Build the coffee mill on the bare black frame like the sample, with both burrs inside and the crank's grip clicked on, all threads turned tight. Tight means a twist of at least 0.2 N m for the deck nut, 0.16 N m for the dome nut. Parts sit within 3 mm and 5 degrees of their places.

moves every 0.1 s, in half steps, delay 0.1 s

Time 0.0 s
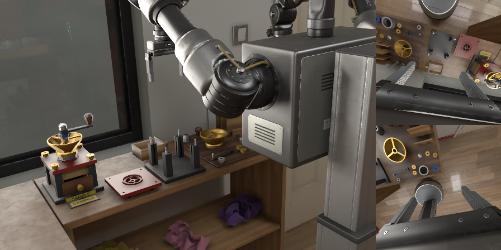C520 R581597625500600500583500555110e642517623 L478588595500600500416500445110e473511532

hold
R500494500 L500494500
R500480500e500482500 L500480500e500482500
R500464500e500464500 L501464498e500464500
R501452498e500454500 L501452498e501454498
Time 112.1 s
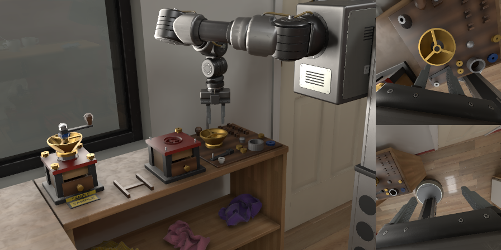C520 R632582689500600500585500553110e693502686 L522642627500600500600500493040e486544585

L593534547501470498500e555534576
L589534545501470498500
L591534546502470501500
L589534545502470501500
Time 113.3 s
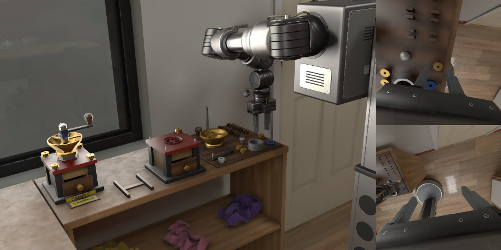C520 R632582689500600500585500553110e693502686 L568661650500600500590500544040e523565619

hold
L498500499500500500500
L498500499
hold
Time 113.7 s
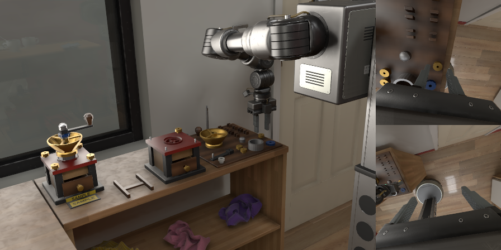C520 R632582689500600500585500553110e693502686 L568661650500600500590500544040e523565619

hold
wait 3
L498510499
L498520499
L498528499
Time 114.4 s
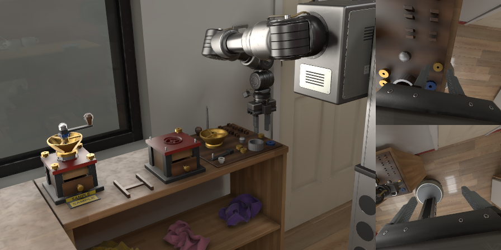C520 R632582689500600500585500553110e693502686 L567663650500600500590500544040e523565619

L499528502
L500522500
L500514500
hold
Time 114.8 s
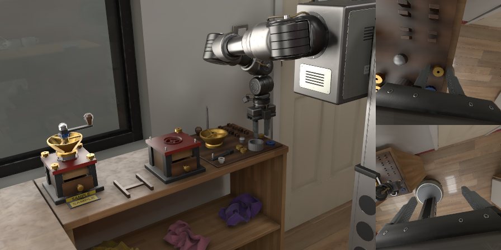C520 R632582690500600500585500553110e693502686 L567668650500600500590500544040e524569619

hold
hold
L500500500500500500460
hold
hold
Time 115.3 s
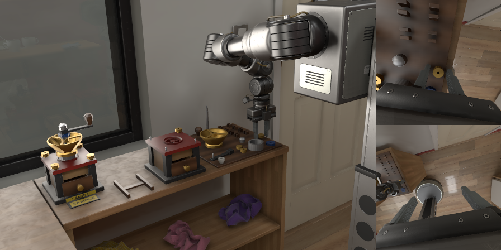C520 R632582689500600500585500553110e693502686 L567668650500600500590500544033e524570618

L501500498
hold
hold
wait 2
L498484499500498500500
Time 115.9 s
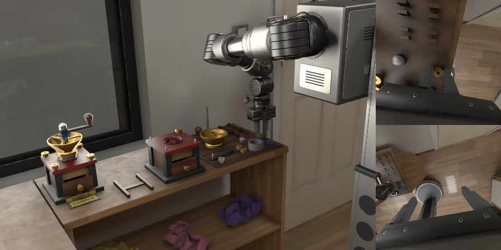C520 R632582689500600500585500553110e693502686 L567668650500600500590500544024e524570618

L494464495500492500500
L477450479500472500500e465462489
L458446460500452500500e444466473
L446454449498438499500e431474459
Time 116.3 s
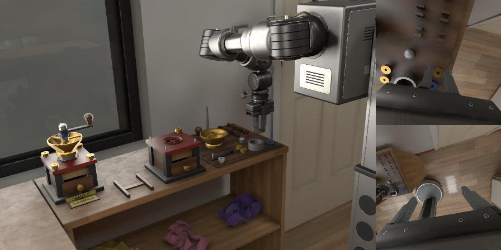C520 R633582690500600500585500553110e693503686 L564661647500600501583500556024e520565617

L439468443498432499500e433470456
L438474442498430499500e437470453
L441474444500430500500e440476450
L443476445500430500500e442478447
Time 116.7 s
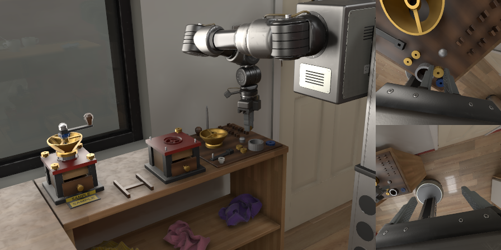C520 R632582689500600500585500553110e693502686 L551653635500600500546499589024e506559608

L439474443498430499500e447464447
L440474442498430499500e450464444
L440474442498430499500
L439474443500430500500
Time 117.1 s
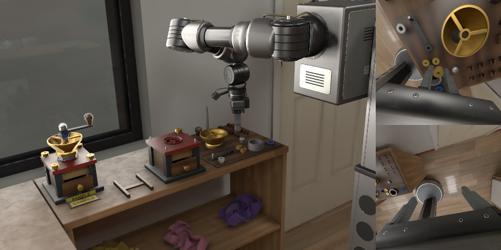C520 R632582689500600500585500553110e693503686 L539648623500600501496499600024e494553596

L439476443499430502500
L439474443498430499500
L439474443498430499500
L439474443500430500500e464480413
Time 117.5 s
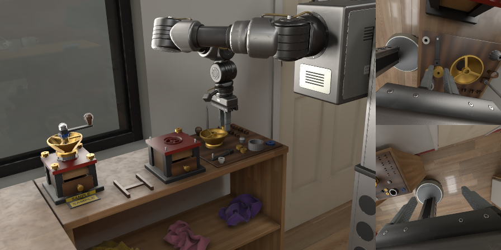C520 R632582690500600500585500553110e693503686 L526642611500600500447500585024e483549579

L439474443500430500500e470478412
L442474442498430499500e473480409
L442474442498430499500e479480407
L439476443500430500500e488470412
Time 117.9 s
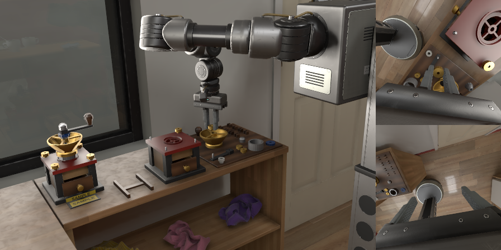C520 R632582689500600500585500553110e693503686 L513637598500600500412500547024e476545560

L441478444500432500500e492476412
L450486453500440500500e496492426
L460498463498454499500e497504442
L477512479497474501500e498510474
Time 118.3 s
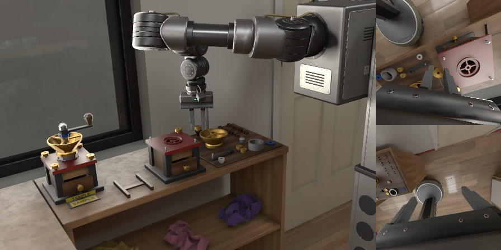C520 R632582689500600500585500553110e693503686 L502633588500600501400500502024e473541541

L490522493499490502500e498512495
L500516500
L502506501
hold
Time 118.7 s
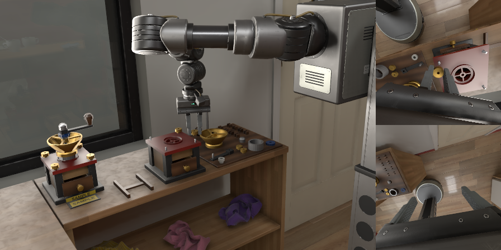C520 R632582690500600500585500553110e693502686 L499637586500600500400500493024e473543538

hold
hold
hold
hold
hold
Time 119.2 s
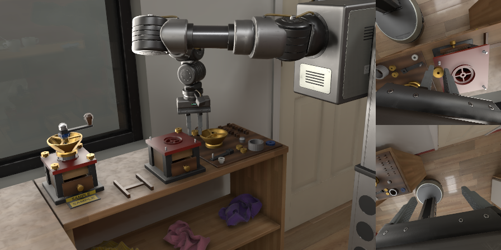C520 R632582689500600500585500553110e693502686 L500637586500600500400500494024e473543538

hold
hold
L500502491
L500504482
L500506482
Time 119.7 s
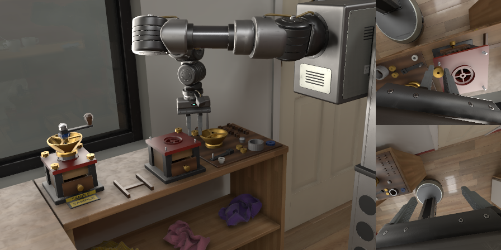C520 R632582690500600500585500553110e693502686 L500637585500600500400500494024e473543537

L501506489
L499508497
L500510500
L500510500
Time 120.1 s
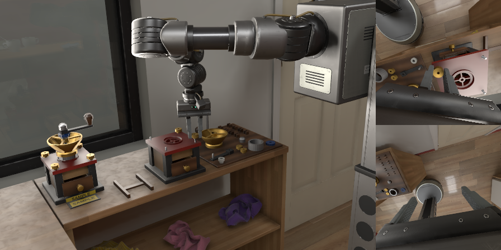C520 R632582689500600500585500553110e693502686 L500639583500600500400500494024e473544535

L500508500
hold
hold
hold
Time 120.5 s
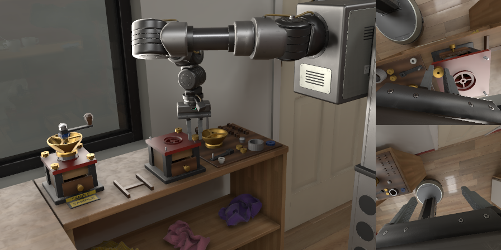C520 R632582689500600500585500553110e693502686 L500640583500600500400500494024e473545535

L500506500
L500510500
hold
hold
hold
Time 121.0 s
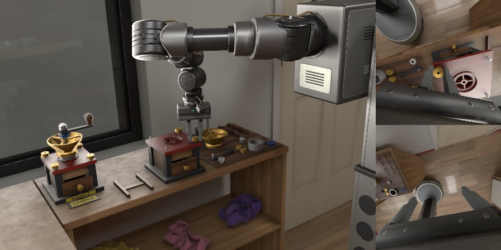C520 R632582689500600500585500553110e693502686 L500641583500600500400500494024e473546536

hold
L498500499500500500510
hold
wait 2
L500500500
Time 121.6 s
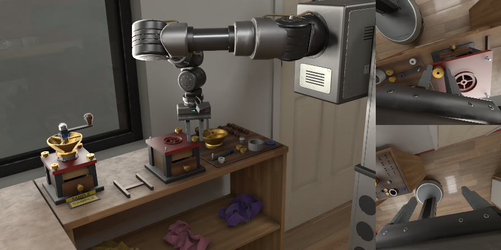C520 R632582689500600500585500553110e693502686 L500641583500600500400500494034e473546535

hold
L501500503
hold
hold
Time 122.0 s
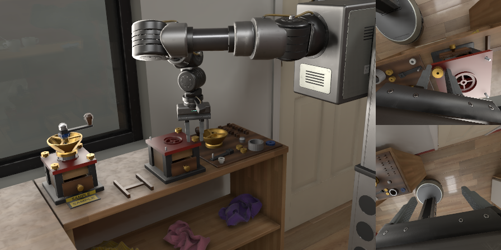C520 R632582689500600500585500553110e693502686 L500641583500600500400500494034e473546536

L500500500500500500466
hold
hold
hold
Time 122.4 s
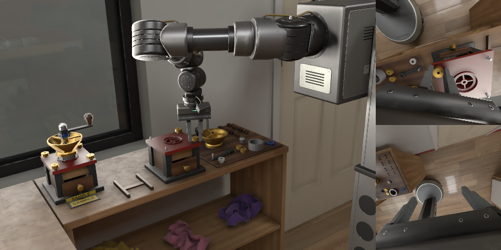C520 R632582689500600500585500553110e693502686 L500642583500600500400500494024e473546536

hold
hold
L500498500500546500500
L500498500500592500500e501498503
L500498500500610500500
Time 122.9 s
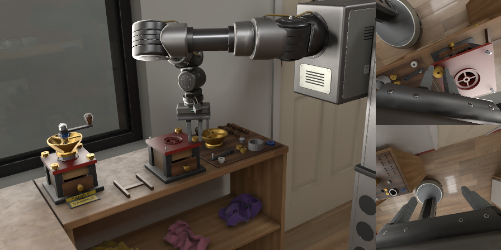C520 R632582689500600500585500553110e693502686 L500642583500600500401500517024e473546536

L500498500500612500500e501494503
L500498500502612501500
L500498500502612501500
L500498500500614500500e499494502
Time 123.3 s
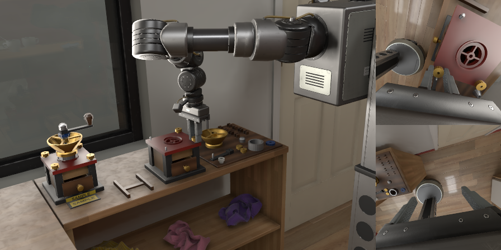C520 R632582689500600500585500553110e693503685 L500642583500600500445500583024e473546536

L500498500500612500500
L500498500502612501500
L500498500502612501500
L500498500502612501500e502496501
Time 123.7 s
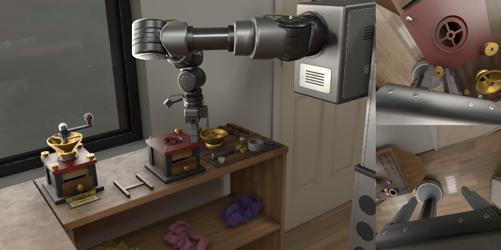C520 R632582689500600500585500553110e693502686 L500642583500600500524500597024e473546536

L500498500502614501500
L500498500502612501500
L500498500500614500500e498494499
L500498500500612500500
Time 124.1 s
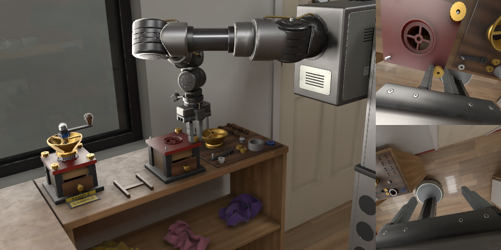C520 R632582689500600500585500553110e693503685 L500642583500600500588500547024e473545536

L500498500500612500500
L500498500500614500500
L500498500503614499500e503496499
L500498500501612498500
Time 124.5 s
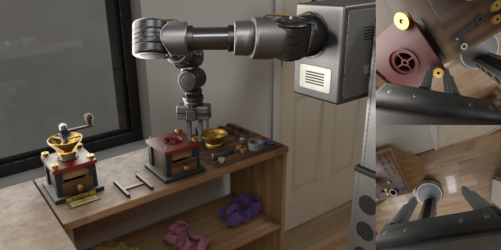C520 R632582689500600500585500553110e693502686 L500642583500600500594500467024e473545537

L500498500500612500500
L500498500500612500500
L500498500500612500500e498492499
L500498500502612501500
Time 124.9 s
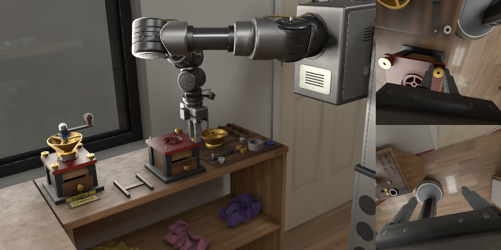C520 R632582689500600500585500553110e693503685 L500642583500600500540500408024e473545537

L500498500502606501510
L500498500500568500500
L500498500500526500500
hold
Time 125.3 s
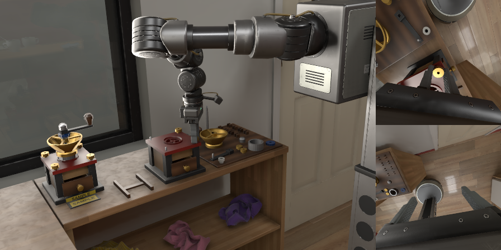C520 R632582689500600500585500553110e693502686 L500642583500600500480500402033e473544537

L500500500
hold
hold
L500500500500454500500
L500500500500408500500e500496500
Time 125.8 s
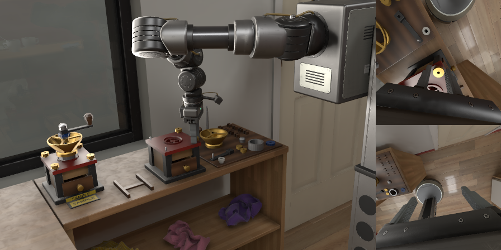C520 R632582689500600500585500553110e693502686 L500642583500600500480500402034e473544537

L501500498500388500500
L500498500500388500500
L501500498500386500500
L500500500500386500500e500498500
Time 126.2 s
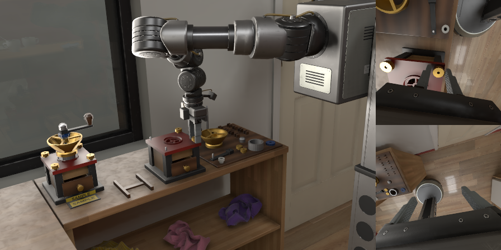C520 R632582689500600500585500553110e693502686 L500642583500600500551500414034e473545537

L500500500500386500500
L500500500500386500500
L501500498498386499500
L500500500498386499500e498498499
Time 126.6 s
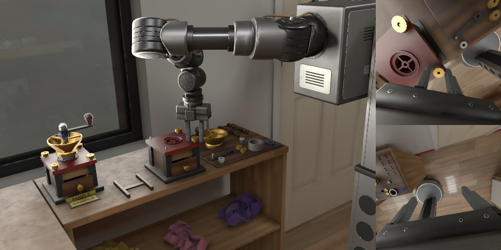C520 R632582689500600500585500553110e693503686 L500642583500600500598500480034e473545536

L500500500500386500500
L500500500500386500500
L500500500500388500500e500496500
L500498500500386500500
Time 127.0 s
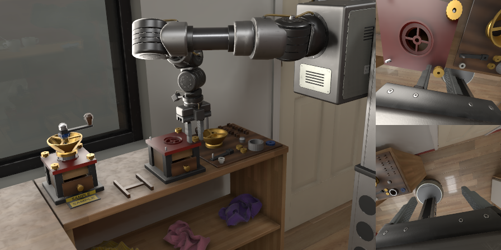C520 R632582689500600500585500553110e693502686 L500642583500600500580500560034e473546536

L502498501500386500500
L500500500500388500500
L500500500500386500500
L500500500498386499500e499496502
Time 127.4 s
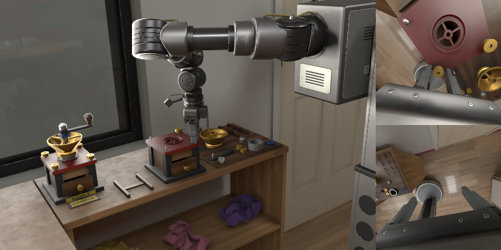C520 R632582689500600500585500553110e693502686 L500642583500600500510500599034e473546536

L500500500498388499500
L500500500500386500500
L501500498500388500500
L500500500500388500500e500496500
